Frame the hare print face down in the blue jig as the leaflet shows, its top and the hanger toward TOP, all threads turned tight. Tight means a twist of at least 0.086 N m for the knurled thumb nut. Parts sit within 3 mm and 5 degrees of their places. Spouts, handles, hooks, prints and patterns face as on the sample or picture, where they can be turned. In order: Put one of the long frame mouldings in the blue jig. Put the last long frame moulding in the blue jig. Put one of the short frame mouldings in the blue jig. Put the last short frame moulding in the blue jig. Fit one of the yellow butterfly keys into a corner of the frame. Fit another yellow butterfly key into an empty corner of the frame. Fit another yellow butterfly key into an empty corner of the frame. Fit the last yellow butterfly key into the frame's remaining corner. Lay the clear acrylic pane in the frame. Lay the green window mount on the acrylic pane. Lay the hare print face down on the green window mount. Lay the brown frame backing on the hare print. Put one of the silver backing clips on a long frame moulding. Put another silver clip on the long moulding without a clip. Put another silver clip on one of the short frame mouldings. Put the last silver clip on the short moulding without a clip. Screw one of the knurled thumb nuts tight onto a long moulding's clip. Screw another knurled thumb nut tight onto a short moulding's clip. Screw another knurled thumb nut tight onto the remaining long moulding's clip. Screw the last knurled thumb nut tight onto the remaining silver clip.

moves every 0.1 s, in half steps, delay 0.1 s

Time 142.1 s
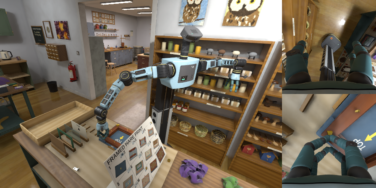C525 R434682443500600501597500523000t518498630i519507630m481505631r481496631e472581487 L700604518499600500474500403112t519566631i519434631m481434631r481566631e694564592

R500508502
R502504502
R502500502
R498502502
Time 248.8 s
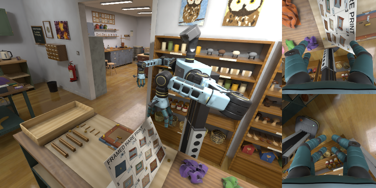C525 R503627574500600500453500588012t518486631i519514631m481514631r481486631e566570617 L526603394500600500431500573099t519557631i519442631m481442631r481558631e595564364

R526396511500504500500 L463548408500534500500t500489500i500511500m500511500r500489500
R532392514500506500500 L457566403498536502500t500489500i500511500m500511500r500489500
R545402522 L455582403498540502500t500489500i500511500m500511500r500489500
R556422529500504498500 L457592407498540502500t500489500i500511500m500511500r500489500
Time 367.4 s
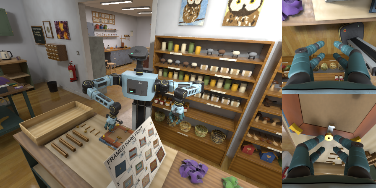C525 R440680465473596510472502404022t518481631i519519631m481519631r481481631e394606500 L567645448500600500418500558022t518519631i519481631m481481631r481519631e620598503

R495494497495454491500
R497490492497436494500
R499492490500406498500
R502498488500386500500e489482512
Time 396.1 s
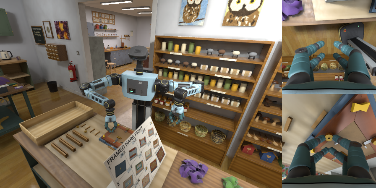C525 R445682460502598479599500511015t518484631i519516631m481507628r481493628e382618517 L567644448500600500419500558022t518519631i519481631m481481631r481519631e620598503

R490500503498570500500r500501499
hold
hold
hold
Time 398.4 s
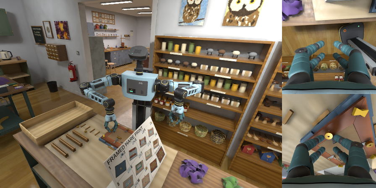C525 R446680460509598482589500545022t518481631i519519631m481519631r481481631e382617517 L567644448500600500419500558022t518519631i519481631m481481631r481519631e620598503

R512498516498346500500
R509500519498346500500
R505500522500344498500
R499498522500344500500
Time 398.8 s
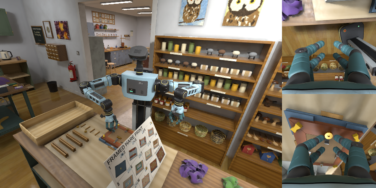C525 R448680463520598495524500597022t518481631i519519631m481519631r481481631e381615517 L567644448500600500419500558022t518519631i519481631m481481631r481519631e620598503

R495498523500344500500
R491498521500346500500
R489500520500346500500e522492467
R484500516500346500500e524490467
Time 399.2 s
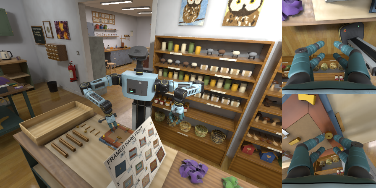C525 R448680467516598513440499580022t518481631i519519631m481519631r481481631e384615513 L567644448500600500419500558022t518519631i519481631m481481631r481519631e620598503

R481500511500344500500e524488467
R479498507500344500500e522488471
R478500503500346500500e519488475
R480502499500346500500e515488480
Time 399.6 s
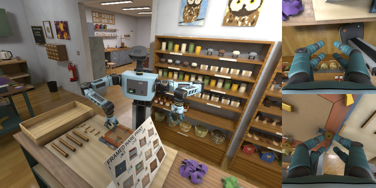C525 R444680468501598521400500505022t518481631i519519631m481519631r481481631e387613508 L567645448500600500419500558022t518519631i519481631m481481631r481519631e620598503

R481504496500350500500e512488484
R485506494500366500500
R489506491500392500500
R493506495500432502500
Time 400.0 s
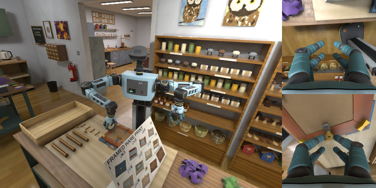C525 R441681467486598515428500431022t518481631i519519631m481519631r481481631e389611505 L567645448500600500419500558022t518519631i519481631m481481631r481519631e620598503

hold
hold
R498500502500498500500
hold
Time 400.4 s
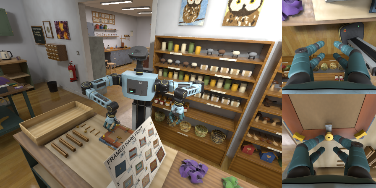C525 R441681466482598511445500417022t518481631i519519631m481519631r481481631e390611504 L567645448500600500419500558022t518519631i519481631m481481631r481519631e620598503

hold
R498502502500500498500t500504500i500496500m500495500r500504500
R498502502500504498500
R501502504500526498500i500496500m500496500r500504500
R503500508500556498500t500503499i500493498m500493498r500506498
R508500511500594498500t500510496i500484493m500485493r500515493
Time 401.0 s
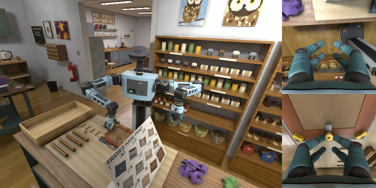C525 R441682466483598512442500419017t518484631i519517631m481515631r481484631e390611505 L567645448500600500419500558022t518519631i519481631m481481631r481519631e620598503

R512500513500624500500t500514494i500479490m500480490r500520490
R515500510500642500500t500512495i500481491m500487493r500514493
R519500507500650500500t500513495i500481492m500490495r500510496e486510518
R519500504500652500500t500512496i500482493m500491496r500509497
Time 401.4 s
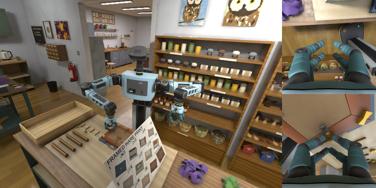C525 R443682468493598519406500466014t518485630i519515630m481505627r481494627e389614506 L567645447500600500419500558022t518519631i519481631m481481631r481519631e620598503

R520500497500652500500m500492496r500508497
R517500494500652500500t500511496i500483493m500492497
R515500490500652500500t500510496i500484494m500493497r500506497
R513500488500652498500t501509497i500485495m500495498r500505498
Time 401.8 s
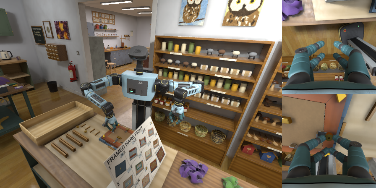C525 R446682468510598517413500549014t518485630i519516631m481506627r481494628e386615510 L567645448500600500419500558022t518519631i519481631m481481631r481519631e620598503

R508500485500650498500t501508497i500487495m500496498r500504498
R504500485500632498500t500507498r500503499e483500524
R501500490500606500500i500488496m500497499r500502499
R499500494500566500500t500506498i500489496m500498499
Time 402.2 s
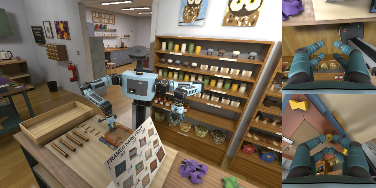C525 R448682465520598504478500598015t519485630i519516631m481506628r481494628e383617515 L567645448500600500419500558022t518519631i519481631m481481631r481519631e620598503

R500500498500534500500r500501499
Rt500506498i500490497m500499500r500501500
hold
Ri500491497r500501500
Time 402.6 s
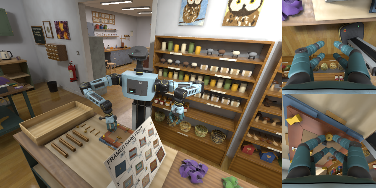C525 R448682464520598498508500600015t518485631i519516631m481506628r481493628e382616516 L567645448500600500419500558022t518519631i519481631m481481631r481519631e620598503

hold
R498500502500508498500t500510496i500484493m500492496r500508496
R500500500500522498500t500517492i500474487m500483490r500517490
R497500496500542498500t500519491i500471485m500481488r500519489
R497500494500562500500t500520491i500470484m500480488r500520488
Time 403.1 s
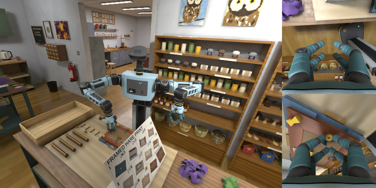C525 R448682463520598497512500599014t518485630i519515631m481505628r481494628e382616516 L567645448500600500419500558022t518519631i519481631m481481631r481519631e620598503

R495500493500576500500i500469483m500479487r500520488
R495500493500584500500t500520491
R493500493500586500500
R491500493500586500500
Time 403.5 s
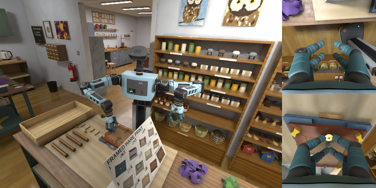C525 R448682462518598490548500588013t518486630i519515630m481505627r481495627e381617517 L567644448500600500418500558022t518519631i519481631m481481631r481519631e620598503

R491500493500586500500e502502498
R491500495500586500500e501500496
R489500495500586500500
R488500498500586500500
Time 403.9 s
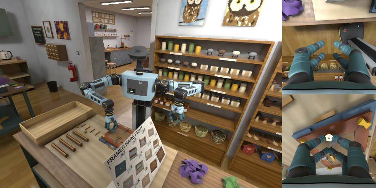C525 R447682460511598483584500555013t518486630i519515631m481505627r481495627e382618517 L567644448500600500419500558022t518519631i519481631m481481631r481519631e620598503

R490500499498580500500
R490500501498568500500
R492500501498550500500
hold
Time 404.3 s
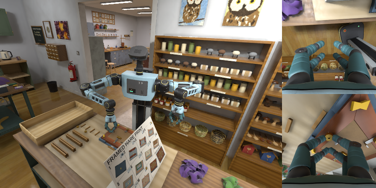C525 R445682460502598480599500513013t518486630i519515630m481505627r481495627e382619516 L567645448500600500418500558022t518519631i519481631m481481631r481519631e620598503

Rm500480488
R498500502500504500500
hold
hold
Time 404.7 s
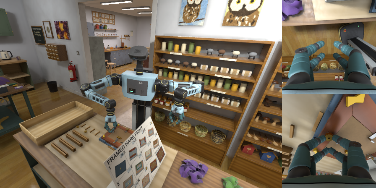C525 R444682460500598479600500501013t517486630i519515630m481505627r481495627e383620516 L567645448500600500419500558022t518519631i519481631m481481631r481519631e620598503

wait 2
Rt501510496i500484493m500490495r500510495
Rt500501500i500501500m500500499r500501500
Rt500498500i500502500m500502500r500498500
Rt500496500i500504500m500504500r500496500
Rt500494500i500505500m500509501r500491501
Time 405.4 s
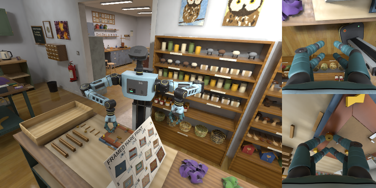C525 R444682460500598480600500500018t517484631i519518631m481507628r481493628e383620516 L567644448500600500419500558022t518519631i519481631m481481631r481519631e620598503

Rt501493500i500506500m500511502r500489502
R500498502t501497500i500503500m500511502r500490502
Ri500501500m500508502r500492502
hold
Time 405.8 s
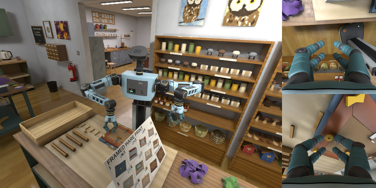C525 R444682460500598479600500500029t518477631i519523631m481517629r481483629e383620516 L567645448500600500419500558022t518519631i519481631m481481631r481519631e620598503

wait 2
R498498502
hold
R498496502
R498488502
R498472502
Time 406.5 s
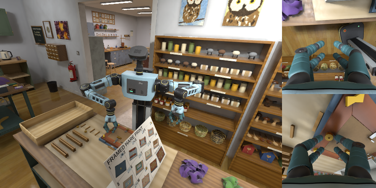C525 R444682460500598479600500500029t518478631i519523631m481521631r481479631e383620516 L567644448500600500419500558022t518519631i519481631m481481631r481519631e620598503

R478464503500506500500
R444464506500516500500
R406474507500526500500
R380482508500534500500
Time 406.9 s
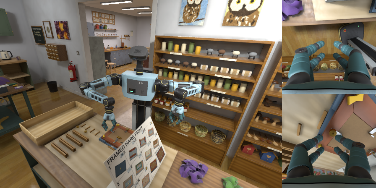C525 R439676460499598480600500495029t518478631i519523631m481521631r481479631e381618518 L567645447500600500419500558022t518519631i519481631m481481631r481519631e620598503

R366490510500538500500e462474580
R360498511500540500500
R358502511500540500500
R360508509500540500500
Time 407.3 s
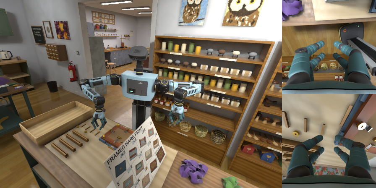C525 R418675461495598480597500475029t518478631i519523631m481521631r481479631e375614531 L567644448500600500418500558022t518519631i519481631m481481631r481519631e620598503

R364510510500538502500
R374514509500536502500
R392514509500530502500
R418512505498524502500
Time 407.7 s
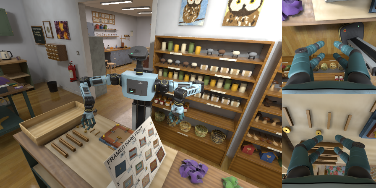C525 R396677462491598482589500455029t518478631i519523631m481521631r481479631e372612542 L567644448500600500418500558022t518519631i519481631m481481631r481519631e620598503

R448510505498516502500
R474506503
hold
R498500502500500500500
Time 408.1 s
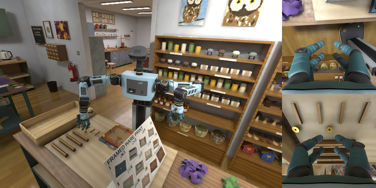C525 R387678463489598482585500447029t518478631i519523631m481521631r481479631e372612545 L567644448500600500419500558022t518519631i519481631m481481631r481519631e620598503

hold
hold
R502510500
R502524500
R504542497
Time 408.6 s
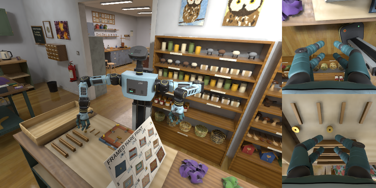C525 R387679463489598482585500447029t518478631i519523631m481521631r481479631e372612545 L567644448500600500419500558022t518519631i519481631m481481631r481519631e620598503

R504552499
R504550499
R502540502
R500524502
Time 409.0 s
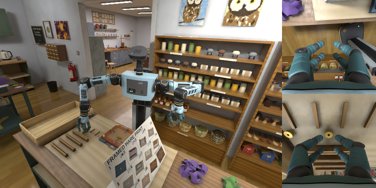C525 R388687462489598483585500447029t518478631i519523631m481521631r481479631e372614543 L567644448500600500419500558022t518519631i519481631m481481631r481519631e620598503

hold
hold
hold
Rt500504500i500496500m500496500r500504500
hold
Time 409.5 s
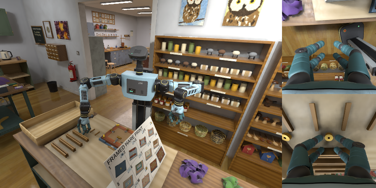C525 R387690462489598483585500447028t518478631i519522631m481521631r481479631e372615543 L567644448500600500418500558022t518519631i519481631m481481631r481519631e620598503

Ri500496500m500496500
Rt500504500i500496500m500496500r500504500
Ri500496500m500496500r500504500
R500500502t500504500i500496500m500496500
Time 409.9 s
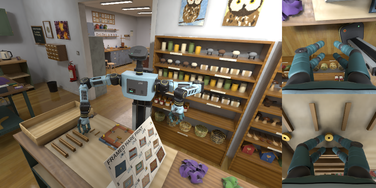C525 R388690462489598482585500447019t518483631i519518631m481516631r481484631e372615543 L567644448500600500419500558022t518519631i519481631m481481631r481519631e620598503

Rt500498500i500501500m500496500r500504500
Rm500496500r500504500
Rm500496500
Rm500496500r500504500
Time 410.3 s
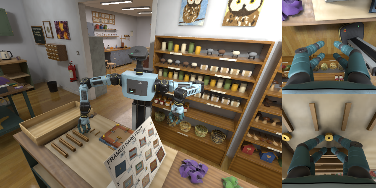C525 R388690462489598482585500447021t518481631i519519631m481512631r481488631e372615543 L567644448500600500419500558022t518519631i519481631m481481631r481519631e620598503

Rm500496500r500504500
Rm500496500
Rm500498500r500504500
Rm500502500r500504500
Ri500498500m500499500r500501500
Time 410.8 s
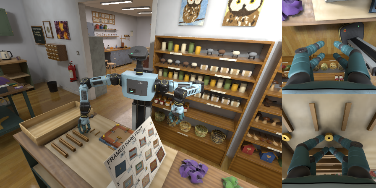C525 R388690462489598482585500447022t518481631i519519631m481507631r481492631e372615543 L567644448500600500419500558022t518519631i519481631m481481631r481519631e620598503

Rt500506498i500490497m500490496r500508496
Rt500504500i500495500m500496500r500502500
Rt500499500i500499500m500499500r500501500
Rt500505499i500491497m500491496r500509496
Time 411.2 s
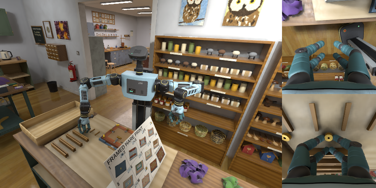C525 R387690462489598482585500447018t518482631i519516631m481507631r481493631e372615543 L567644448500600500419500558022t518519631i519481631m481481631r481519631e620598503

Rt500511495i500482492m500483490r500518490
R500496502t500514494i500478489m500479487r500521487
R500482502i500480490m500480488
R502466502500496500500t500513495i500479490m500480488r500521488
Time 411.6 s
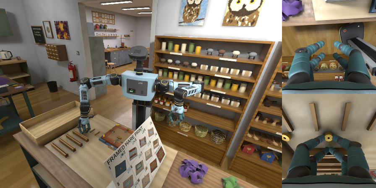C525 R388689462489598483585500447015t518484630i519515630m481505630r481495630e372615543 L567644448500600500419500558022t518519631i519481631m481481631r481519631e620598503

R508456497500476500500
R517454492500452500500e498482500
R524466487500426500500
R532478482500410500500
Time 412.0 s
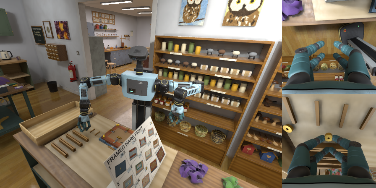C525 R389683461492598481592500461014t518484630i519514630m481505630r481495630e372614544 L567644448500600500419500558022t518519631i519481631m481481631r481519631e620598503

R534488481500400500500
R536490479500398500500
R536492479500396500500
R535492477498396500500
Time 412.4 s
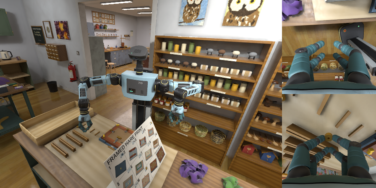C525 R395681458503598480599500515014t518484630i519514630m481505630r481495630e372613542 L567644448500600500419500558022t518519631i519481631m481481631r481519631e620598503

R535492477498396500500
R535492477498394500500
R537492479500394500500e512500452
R537492479500394500500
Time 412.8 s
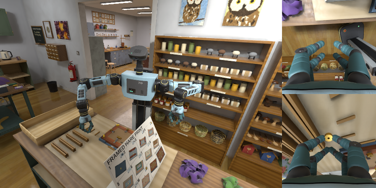C525 R401680454514598485574500568014t518484630i519514630m481505630r481495630e373614536 L567644448500600500419500558022t518519631i519481631m481481631r481519631e620598503

R537492479500396500500
R537492479498396500500
R537492479498396500500
R537492479498396500500
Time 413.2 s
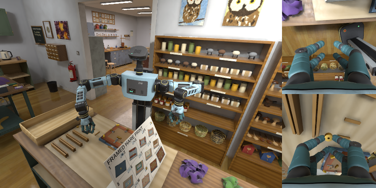C525 R407679450520598495523500597014t518484630i519514630m481505630r481495630e376614527 L567644448500600500419500558022t518519631i519481631m481481631r481519631e620598503

R537492479500396500500
R537492479500394500500
R539492478500394500500
R539492478498394500500
